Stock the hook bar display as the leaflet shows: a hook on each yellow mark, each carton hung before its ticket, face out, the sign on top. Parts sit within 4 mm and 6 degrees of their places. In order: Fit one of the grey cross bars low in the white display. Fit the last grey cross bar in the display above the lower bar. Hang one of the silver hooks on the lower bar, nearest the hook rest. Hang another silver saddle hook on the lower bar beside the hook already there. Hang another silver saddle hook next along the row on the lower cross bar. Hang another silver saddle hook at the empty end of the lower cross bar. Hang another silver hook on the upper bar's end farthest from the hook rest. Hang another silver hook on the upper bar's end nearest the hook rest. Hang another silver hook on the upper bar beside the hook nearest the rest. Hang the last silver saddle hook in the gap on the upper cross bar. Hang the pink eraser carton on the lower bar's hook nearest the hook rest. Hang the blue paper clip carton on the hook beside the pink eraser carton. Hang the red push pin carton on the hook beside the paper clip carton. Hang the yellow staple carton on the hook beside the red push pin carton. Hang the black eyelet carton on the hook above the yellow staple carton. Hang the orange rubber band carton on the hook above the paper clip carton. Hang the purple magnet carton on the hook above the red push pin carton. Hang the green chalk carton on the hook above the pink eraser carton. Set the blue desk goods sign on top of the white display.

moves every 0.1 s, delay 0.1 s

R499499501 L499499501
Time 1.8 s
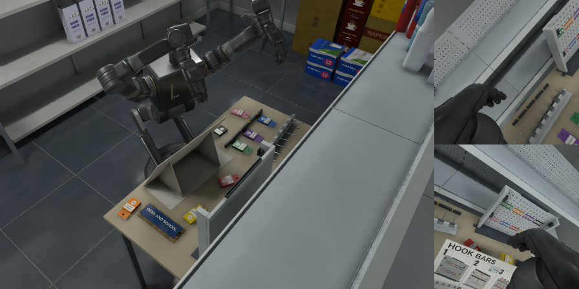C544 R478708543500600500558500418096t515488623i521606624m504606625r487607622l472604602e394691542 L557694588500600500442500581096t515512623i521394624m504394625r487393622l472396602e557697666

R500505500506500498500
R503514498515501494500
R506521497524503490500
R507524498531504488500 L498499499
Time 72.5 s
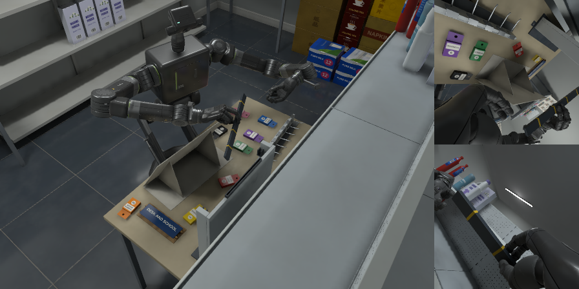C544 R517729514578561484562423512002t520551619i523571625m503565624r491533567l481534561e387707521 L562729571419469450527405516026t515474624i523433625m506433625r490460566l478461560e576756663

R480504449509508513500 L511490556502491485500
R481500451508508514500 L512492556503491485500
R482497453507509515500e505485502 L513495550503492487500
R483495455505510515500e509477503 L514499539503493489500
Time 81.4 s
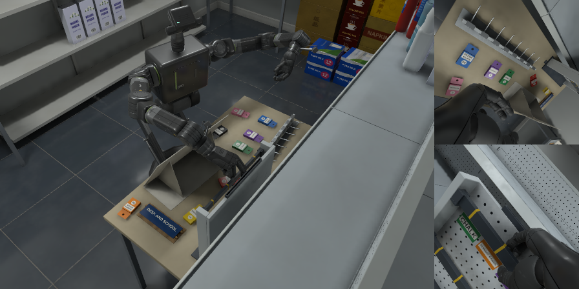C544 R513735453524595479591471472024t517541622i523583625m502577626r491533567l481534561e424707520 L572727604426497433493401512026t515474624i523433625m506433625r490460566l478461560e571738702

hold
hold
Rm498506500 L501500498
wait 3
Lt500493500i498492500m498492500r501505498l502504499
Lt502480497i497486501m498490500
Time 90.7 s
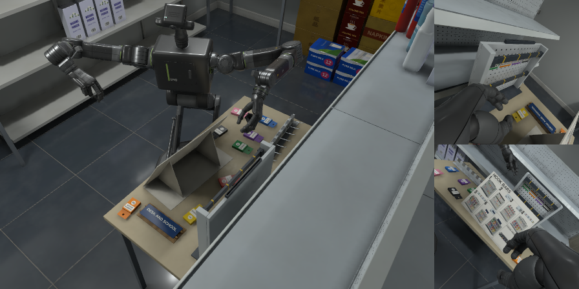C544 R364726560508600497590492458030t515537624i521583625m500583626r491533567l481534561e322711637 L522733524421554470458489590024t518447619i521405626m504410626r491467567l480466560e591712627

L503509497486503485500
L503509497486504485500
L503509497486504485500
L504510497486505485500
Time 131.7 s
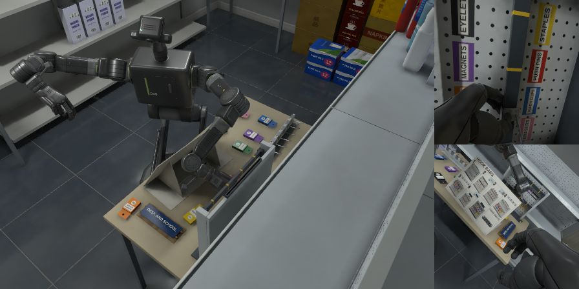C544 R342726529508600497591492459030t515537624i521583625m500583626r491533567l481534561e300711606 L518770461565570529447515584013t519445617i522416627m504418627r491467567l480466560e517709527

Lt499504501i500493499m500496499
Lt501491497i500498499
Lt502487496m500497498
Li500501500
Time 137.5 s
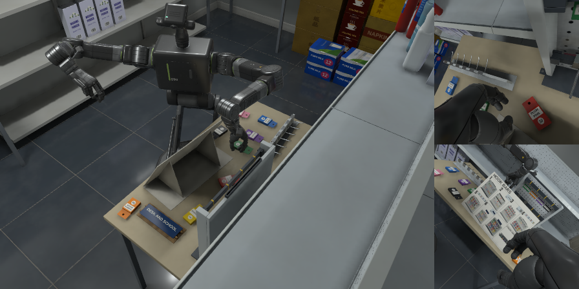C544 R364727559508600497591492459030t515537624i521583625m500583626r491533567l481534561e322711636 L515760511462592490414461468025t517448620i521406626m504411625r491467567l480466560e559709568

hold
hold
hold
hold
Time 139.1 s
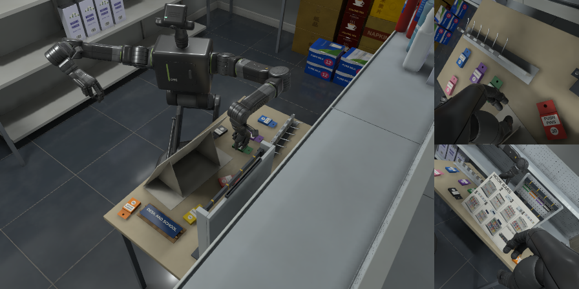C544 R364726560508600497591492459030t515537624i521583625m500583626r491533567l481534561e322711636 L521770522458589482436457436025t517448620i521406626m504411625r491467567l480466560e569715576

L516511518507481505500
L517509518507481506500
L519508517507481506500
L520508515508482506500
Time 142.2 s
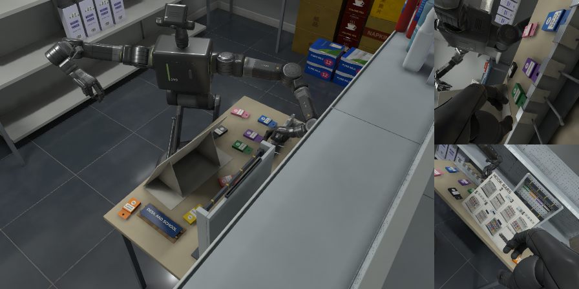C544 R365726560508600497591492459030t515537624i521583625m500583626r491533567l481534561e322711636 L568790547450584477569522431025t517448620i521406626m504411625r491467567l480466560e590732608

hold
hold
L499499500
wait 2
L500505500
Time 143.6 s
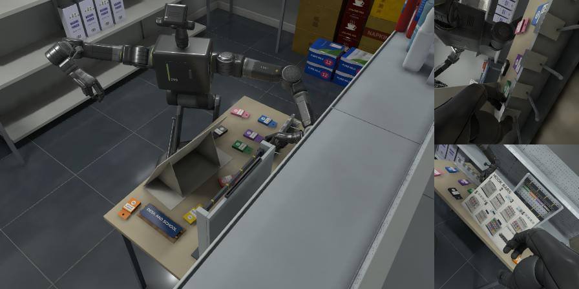C544 R365726560508600497591492459030t515537624i521583625m500583626r491533567l481534561e322711636 L568800547450584477569522431025t517448620i521406626m504411625r491467567l480466560e589733604

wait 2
Lt502491494i500507500m500508500
Li500510501m500507500
Li500510500m500507500
Lt502491494i500510500m500507500
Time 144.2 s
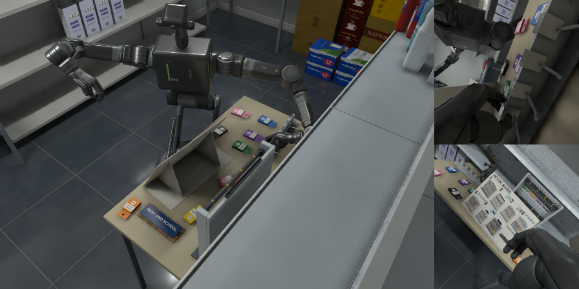C544 R365726560508600497591492459030t515537624i521583625m500583626r491533567l481534561e322711636 L568800547450584477569522431015t519443616i521411626m504416625r491467567l480466560e589733604

Lt503490494i501510500m499506501
Lt503487492i501510499
Lt503485491i501510500
L499499501t502484490
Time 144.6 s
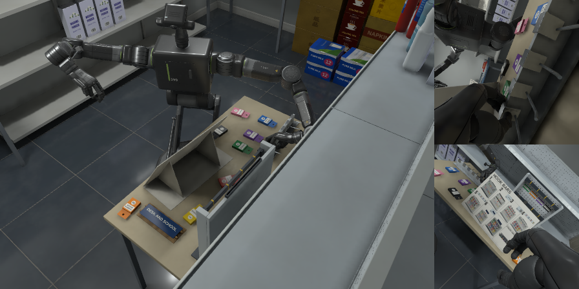C544 R364726560508600497591492459030t515537624i521583625m500583626r491533567l481534561e322711636 L568800547450584477569522431010t520443616i522416626m503418627r491467567l480466560e589733604

Lt501484490i499510499
Lt500484490
hold
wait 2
L499487501
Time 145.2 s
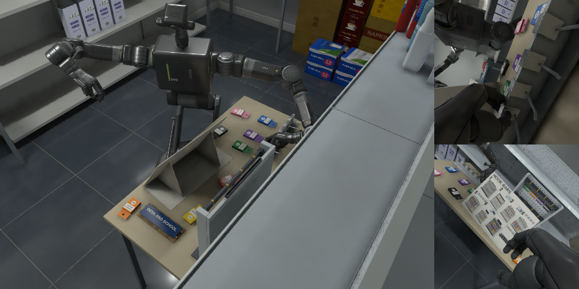C544 R365726560508600497591492459030t515537624i521583625m500583626r491533567l481534561e322711636 L568800547450584477569522431009t519441616i522415625m503417627r491467567l480466560e589733604

L499475500500501500500
L496468499499502499500
L492470499498503498500
L485474497494507498500
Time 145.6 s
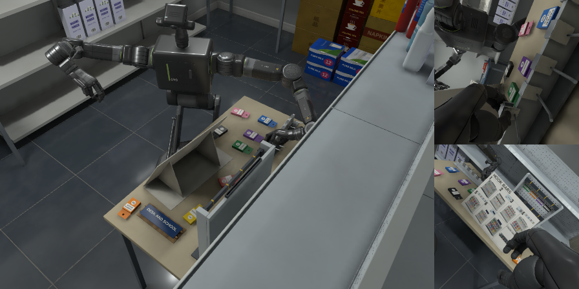C544 R365726560508600497591492459030t515537624i521583625m500583626r491533567l481534561e322711636 L568793547450584477568521430009t519440616i522415625m503417627r491467567l480466560e589732607

L478477494490512497500
L473479492488515496500
L472480491488516495500
L473482491489516496500
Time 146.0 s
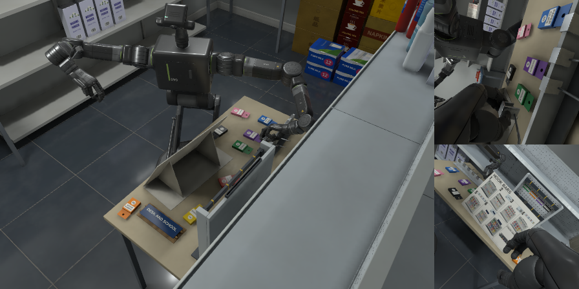C544 R365726560508600497591492459030t515537624i521583625m500583626r491533567l481534561e322711636 L560784544451583474558510419009t519440616i522414625m503416627r491467567l480466560e590731608

L473484491489517496500
L475486491490518496500
L476487491490518495500
L477489491490518495500
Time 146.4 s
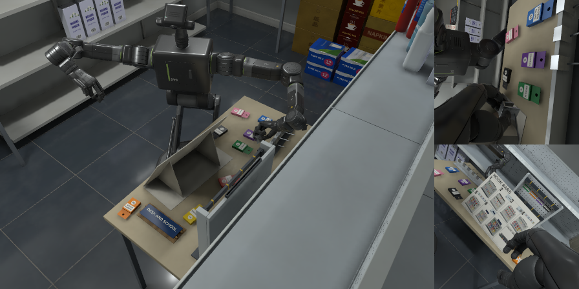C544 R364726560508600497591492459030t515537624i521583625m500583626r491533567l481534561e322711636 L550777541450582473538493408009t519440616i522414625m503416627r491467567l480466560e589729604

L477490491490517496500e493490484
L478491491491517496500
L479492491491518495500
L480494491492518495500
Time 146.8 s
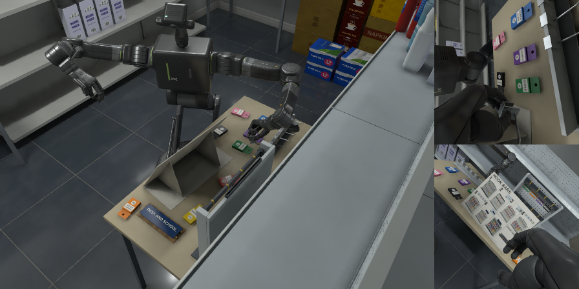C544 R364726560508600497591492459030t515537624i521583625m500583626r491533567l481534561e322710637 L541773537448582475514479403009t519440616i522414625m503416627r491467567l480466560e586725597

L481494490492518495500
L481495489492518495500
L482495489492519495500e488490480
L483495489493518495500e487489481
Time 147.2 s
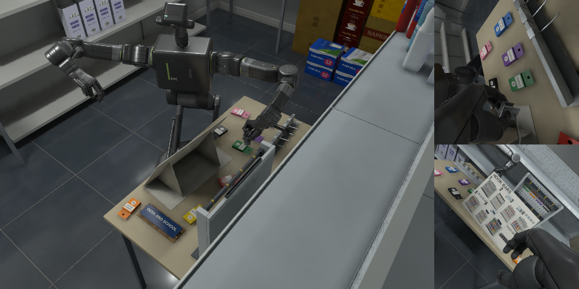C544 R364726560508600497591492459030t515537624i521583625m500583626r491533567l481534561e322711637 L533772533448583479488468406009t519440616i522414625m503416627r491467567l480466560e581723590

L484495489492518494500
L484496488493518494500
L484496488493519494500
L485496487493519494500
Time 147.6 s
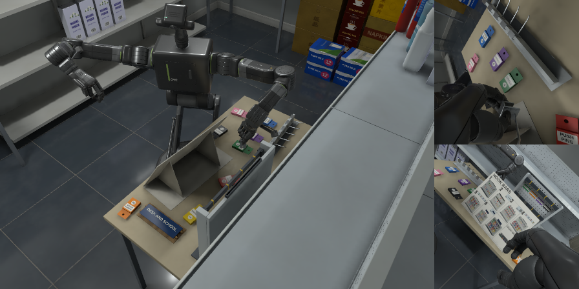C544 R364726560508600497591492459030t515537624i521583625m500583626r491533567l481534561e322711636 L526770528450585483462461416009t519440616i522414625m503416627r491467567l480466560e576719582

L485496487493518494500
L486495487493518494500
L486495486493518494500
L487494485493519494500
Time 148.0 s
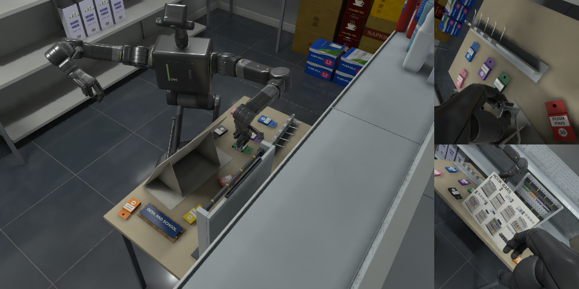C544 R364726559508600497591492459030t515537624i521583625m500583626r491533567l481534561e322711636 L520769523453588488439458433009t519440616i522414625m503416627r491467567l480466560e570716576

L487494485493518494500
L487492484493518494500e483490488
L488492484494518494500e483489489
L490492486495516495500
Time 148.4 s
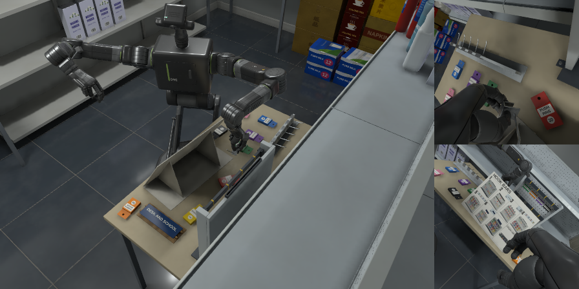C544 R364727559508600497591492459030t515537624i521583625m500583626r491533567l481534561e322711636 L515767517458590491421458455009t519440616i522414625m503416627r491467567l480466560e563713570

L492493489495512496500
L496495494497507498500
hold
hold
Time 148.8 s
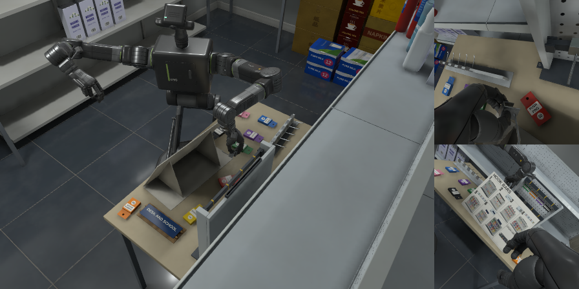C544 R364726559508600497591492459030t515537624i521583625m500583626r491533567l481534561e322711636 L511765512462592493412461472009t519440616i522414625m503416627r491467567l480466560e558711567

hold
hold
hold
L502499501
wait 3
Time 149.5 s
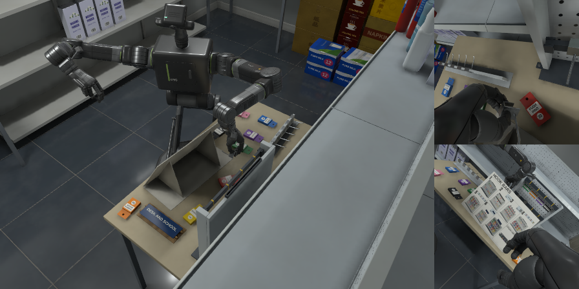C544 R364726559508600497591492459030t515537624i521583625m500583626r491533567l481534561e322711636 L512765512461592493412461472009t519440616i522414625m503416627r491467567l480466560e558711567

B501500500
B507496500
B519489501
B533481501
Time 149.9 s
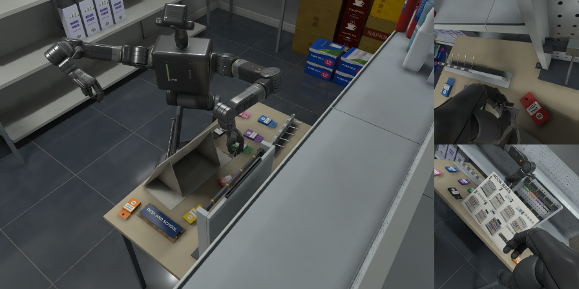C544 R364726559507600496591492459030t515537624i521583625m500583626r491533567l481534561e321711635 L511765511461592493412461472009t519440616i522414625m503416627r491467567l480466560e558711566

B544475501
B548472501
L498500498500500499500 B548473502
L502498503 B542476502
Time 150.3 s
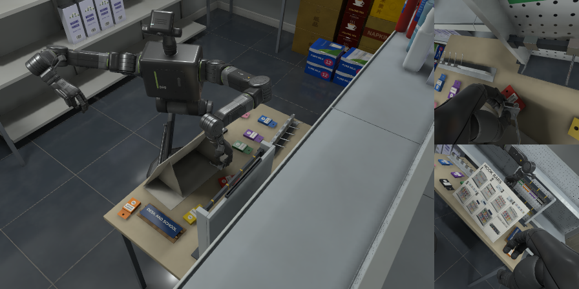C544 R349727539508600497591492459030t515537624i521583625m500583626r491533567l481534561e309711619 L497766493462592493412461472009t519440616i522414625m503416627r491467567l480466560e545711551

B533481501
B520488500
hold
hold
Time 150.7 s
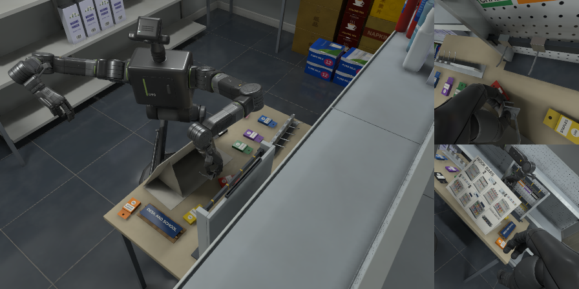C544 R340727528508600497591491459030t515537624i521583625m500583626r491533567l481534561e299711606 L489765482462592493412462472009t519440616i522414625m503416627r491467567l480466560e536711539

hold
hold
hold
hold
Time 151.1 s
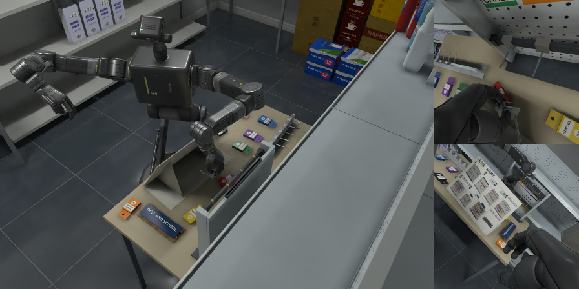C544 R342726530508600496591492459030t515537624i521583625m500583626r491533567l481534561e299711606 L490765483462592492412461472009t519440616i522414625m503416627r491467567l480466560e536711539

hold
hold
hold
hold
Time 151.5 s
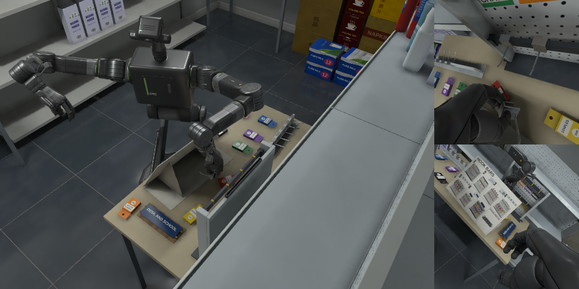C544 R341726529508600497591492459030t515537624i521583625m500583626r491533567l481534561e299711606 L489765483462592492412461472009t519440616i522414625m503416627r491467567l480466560e536711538

hold
L499499497499505498500
L497498493499510496500
L495497490499515494500
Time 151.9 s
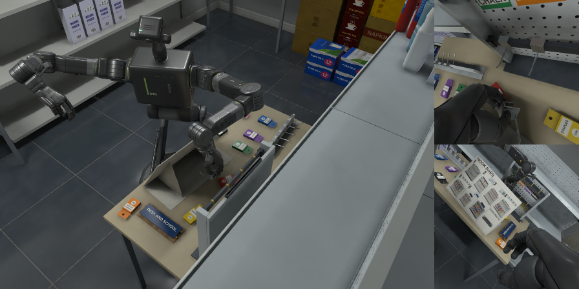C544 R341726529508600497591492459030t515537624i521583625m500583626r491533567l481534561e299711606 L489765482463593493410463476009t519440616i522414625m503416627r491467567l480466560e535711538

L495496488499518493500
L496495486499519492500
L498495486500519492500
L500494486500518491500
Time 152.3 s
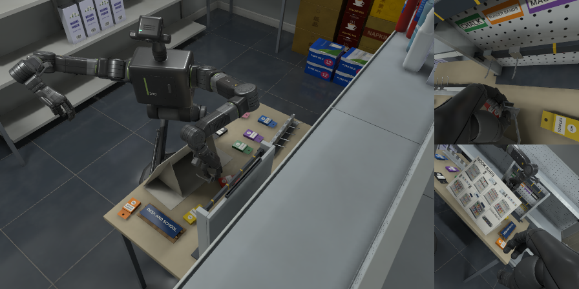C544 R341726529508600497591492459030t515537624i521583625m500583626r491533567l481534561e299711606 L487764477472596501404472499009t519440616i522414625m503416627r491467567l480466560e530709535

L502494486501518491500
L504494484502518490500
L505494484503517489500
L506494483504516488500
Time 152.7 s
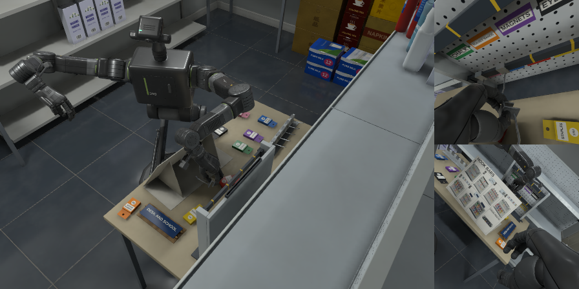C544 R341726529508600497591492459030t515537624i521583625m500583626r491533567l481534561e299711606 L489762471485599508404484522009t519440616i522414625m503416627r491467567l480466560e524707532

L508495483504515488500
L509496482505515487500
L510498481505515486500
L509498480505515486500
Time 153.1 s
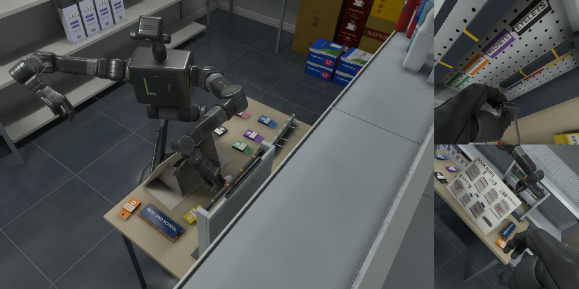C544 R341726529508600497591492459030t515537624i521583625m500583626r491533567l481534561e299711606 L492761464505599516409498542010t519440616i522414625m503416627r491467567l480466560e517706529

L509499481505514486500
L509500481505513485500
L509502481505513485500
L508503480505513485500
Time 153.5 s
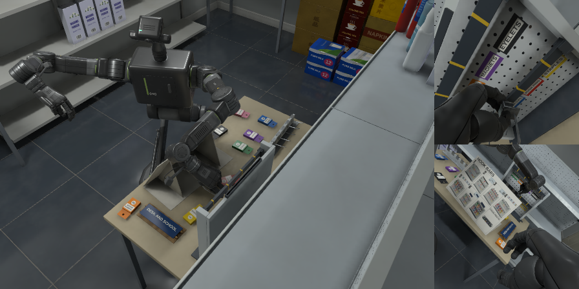C544 R341726529508600497591492459030t515537624i521583625m500583626r491533567l481534561e299711606 L496761456528594521420511559010t519440616i522414625m503416627r491467567l480466560e508707526

L507503481505513486500
L506502483504512488500
L505502487503509490500
L504501493501505494500
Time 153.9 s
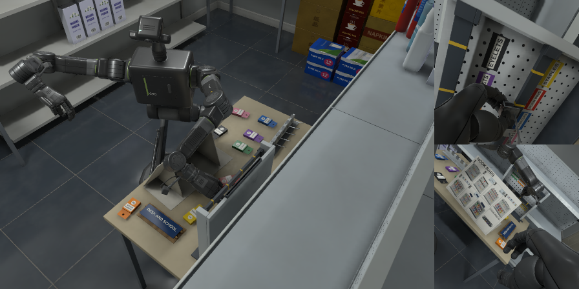C544 R341727529508600497591492459030t515537624i521583625m500583626r491533567l481534561e299711606 L500762448548585520434520572010t519440616i522414625m503416627r491467567l480466560e501710524

hold
hold
hold
hold
Lt501498496m500491500
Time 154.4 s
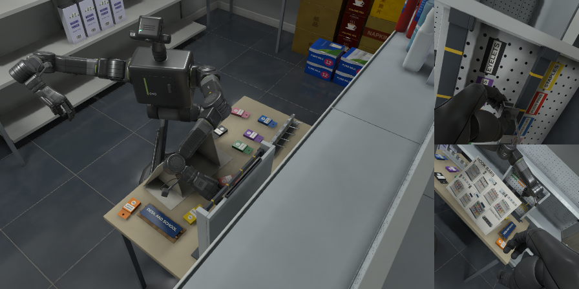C544 R341726529508600497591492459030t515537624i521583625m500583626r491533567l481534561e299711606 L500762447552583519437522574009t519440616i522414625m503416627r491467567l480466560e499711523

Lt501500496
Lt501501497m500490500
Lt502495495m500497500
Lt503489493m500502500
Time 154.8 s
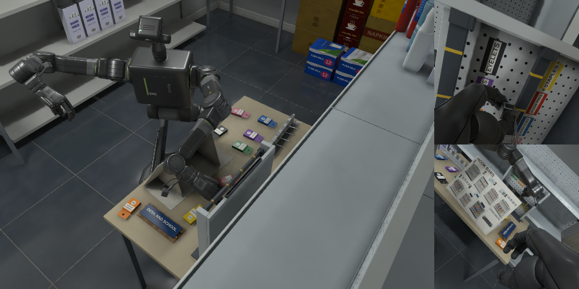C544 R341727529508600497591492459030t515537624i521583625m500583626r491533567l481534561e299711606 L500762447552583519437522574016t519444615i522418625m503408627r491467567l480466560e499711523

Lt502488494i500508499m500504500
hold
hold
hold
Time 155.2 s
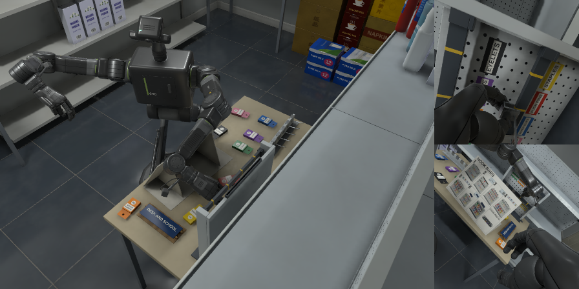C544 R341727529508600497591492459030t515537624i521583625m500583626r491533567l481534561e299711606 L500762447552583519436522574014t519442615i523417625m503410627r491467567l480466560e499711523

hold
L502500500499500499500
L504501500498499498500
L505502500497499498500
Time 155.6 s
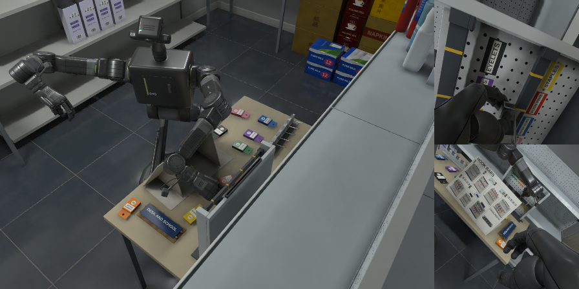C544 R341726529508600497591492459030t515537624i521583625m500583626r491533567l481534561e299711606 L500762447552583519437523574013t519442615i523417625m503410627r491467567l480466560e499711523

L505501499497499498500
L505501499496498498500
L505502499496498497500
L506502499497499497500
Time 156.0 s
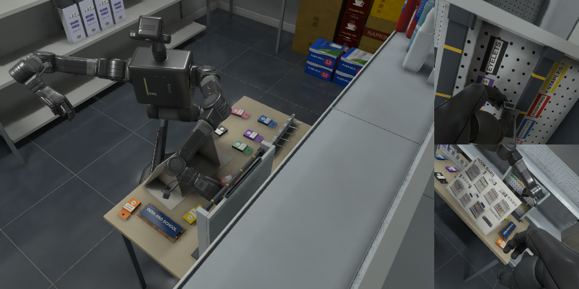C544 R341726529508600497591492459030t515537624i521583625m500583626r491533567l481534561e299711606 L502763446554582517436528572013t519442615i523417625m503410627r491467567l480466560e499712523

L506501499498499498500
L506501499498499499500
L505503498
L504504498
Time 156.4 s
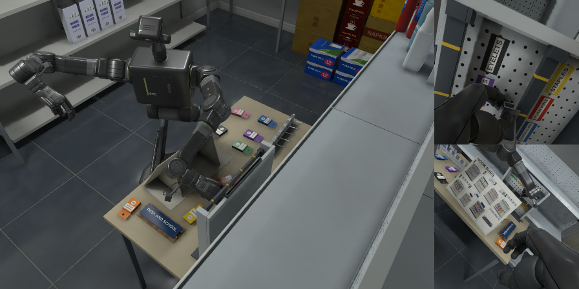C544 R341726529508600497591492459030t515537624i521583625m500583626r491533567l481534561e299711606 L504764445556581515436532569013t519442615i523417625m503410627r491467567l480466560e499713523

L503504499t501496499m500501500
L502505501t502494498
L502506501t503491496
L501507501t504487494
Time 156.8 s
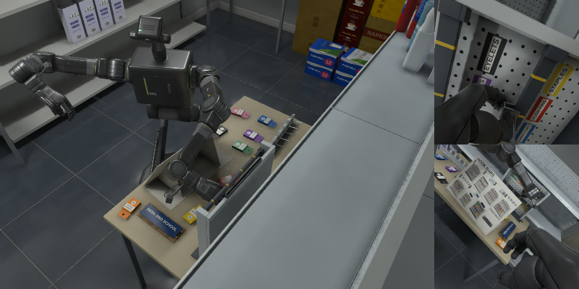C544 R341727529508600497591491459030t515537624i521583625m500583626r491533567l481534561e299711606 L504766444556581514436532569014t519443616i523417625m503411627r491467567l480466560e499715522

L501507501t504486491
L501505501t504485490
L502505501
L502506501
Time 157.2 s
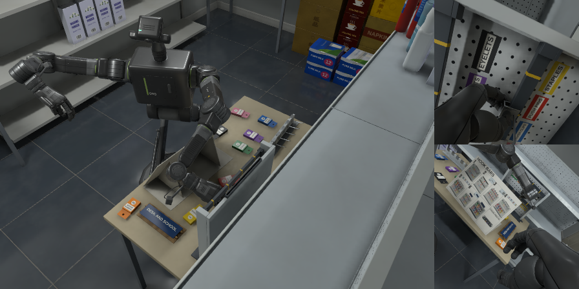C544 R341727529508600497591492459030t515537624i521583625m500583626r491533567l481534561e299711606 L504769444556581515435532569012t520440615i523415625m503411627r491467567l480466560e498716522

L502506501
hold
hold
hold
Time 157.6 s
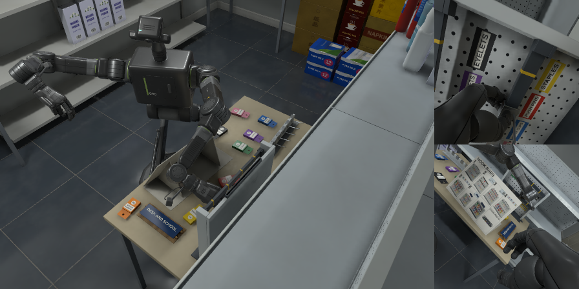C544 R341727529508600497591492459030t515537624i521583625m500583626r491533567l481534561e299711606 L504771445556581515435532569012t520439615i523414625m503411627r491467567l480466560e498717522

Lt499505503i500493500m501499498
Lt498508505i500490499
Lt497511506i500490499m501500498
Lt497510505i500493499
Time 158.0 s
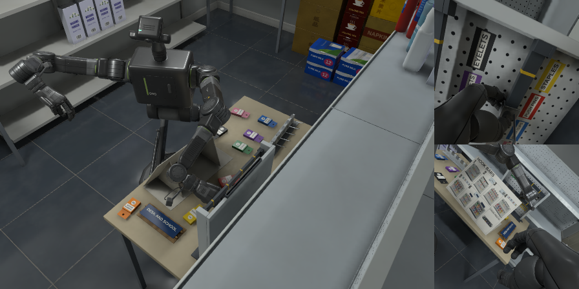C544 R341726529508600497591492459030t515537624i521583625m500583626r491533567l481534561e299711606 L504771445556581515436532569018t519442617i523409625m503410626r491467567l480466560e498717522

Lt500500499i499499501
Lt501494496
Lt502493496i499502501
Lt501495497
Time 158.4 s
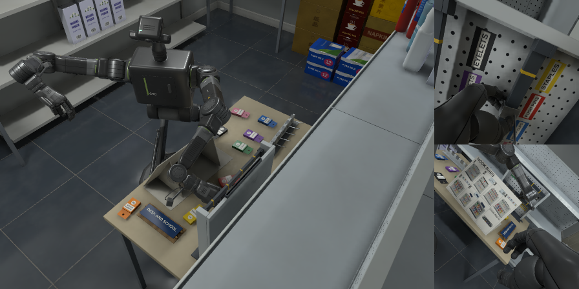C544 R341726529508600497591492459030t515537624i521583625m500583626r491533567l481534561e299711606 L504771445556581514436532569025t518447619i522404625m504411625r491467567l480466560e499717522

Li499501500
hold
Lt501498499
Lt501497497
Lt501497498
L500495502t501496496
L499487503t502496496
L494481506t501496496
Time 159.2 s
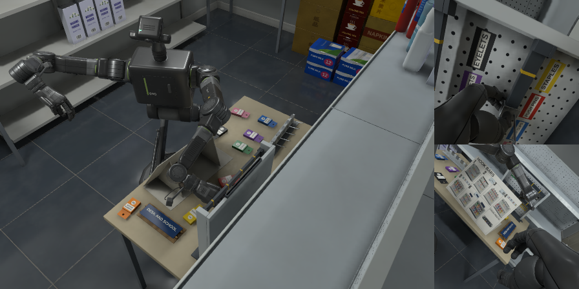C544 R341727529508600497591492459030t515537624i521583625m500583626r491533567l481534561e299711606 L504771445556581514436532569018t519441615i521405625m504411625r491467567l480466560e499717522

L488481511t501498498
L483485515t499503503
L483490515t499504504
L488494511t499504504
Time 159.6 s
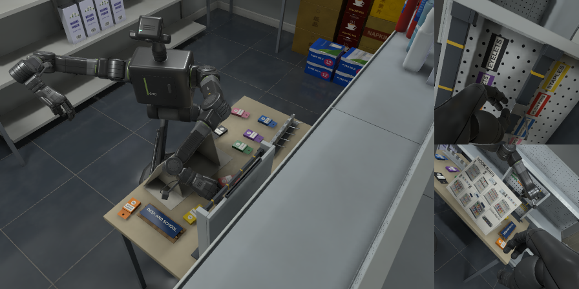C544 R341726529508600497591492459030t515537624i521583625m500583626r491533567l481534561e299711606 L500764448556581514436533569015t520438612i521405625m504411625r491467567l480466560e499712523

Lt499502502
L500499502
hold
hold
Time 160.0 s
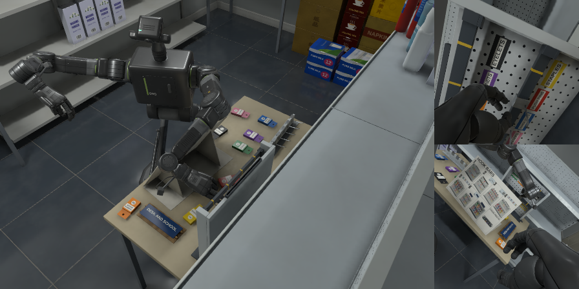C544 R341727529508600497591492459030t515537624i521583625m500583626r491533567l481534561e299711606 L496763451556581514436532569019t519442616i521405625m504411625r491467567l480466560e499710523

Lt498518506i503516500m503511500r499492499l499496498
Lt497543509i502511500m503506500l499495500
Lt497543508i502502500m502498500l499496500
Lt498543503i500489500m500487500
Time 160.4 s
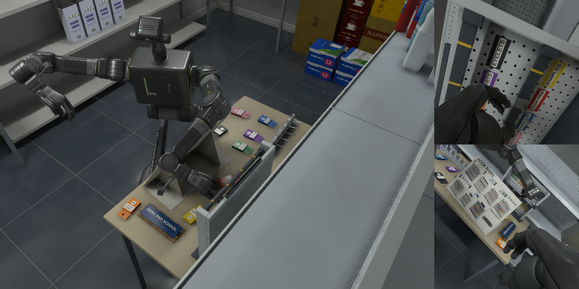C544 R341727529508600497591492459030t515537624i521583625m500583626r491533567l481534561e299711606 L496763451556581514436532569036t517468624i523417625m506418625r490460566l479462559e499710523

Lt499529500i500488500m500483500
Lt500522499i500487500m500483500
Lt500513499i500491500m500488500
Lt500508498
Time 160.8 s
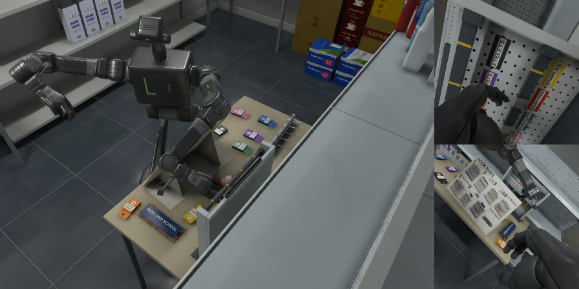C544 R341726529508600497591492459030t515537624i521583625m500583626r491533567l481534561e299711606 L496763451556581514436532569092t515506625i524400626m507398625r490460566l479461559e498710523

Li500496499
L500499501500500501500t500497501i500502500m500503500
L493498501498499506500t500490501i500508500m500509500
L485498501496497511500t500485501i500511500m500512500
